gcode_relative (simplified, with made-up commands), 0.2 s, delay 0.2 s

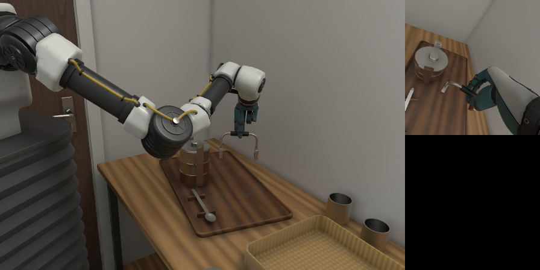R 500 -485 1041, 1 -1 -100, 92 39 0, 10, tips 15 33 124, 24 58 126, 6 59 125, -10 42 56, -22 42 51. Base. Camera -469 -818 1434, 84 41 -37, 45 -89 2

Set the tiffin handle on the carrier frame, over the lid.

G91 G1 X0.6 Y15.7 Z27.9 A0.0 B0.0 C-8.2 S0.0
